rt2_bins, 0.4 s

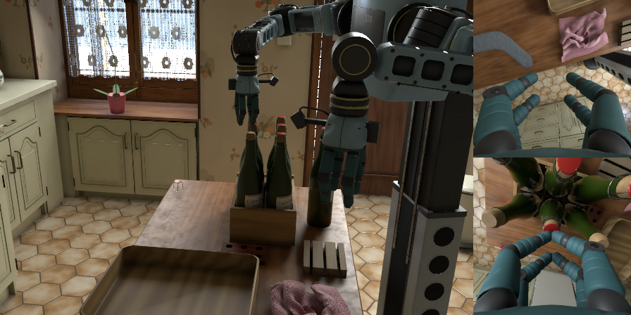R 360 -216 332, -1 0 -100, -5 100 0, 0, tips 18 -7 128, 19 6 128, -19 6 129, -19 -6 129. L 306 441 392, 0 0 -100, -52 -85 0, 38, tips 19 27 131, 19 -27 131, -19 -27 131, -19 26 131. Base. Camera 584 1169 724, -13 -93 -34, -99 14 1

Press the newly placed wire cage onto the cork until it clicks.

0 129 128 137 128 128 128 255 128 137 123 128 115 119 128 115 118 128 141 118 128 128 128 128 128 128 168 128 128 128 128 128 128 128 128 128 128 128 128 128 128 128
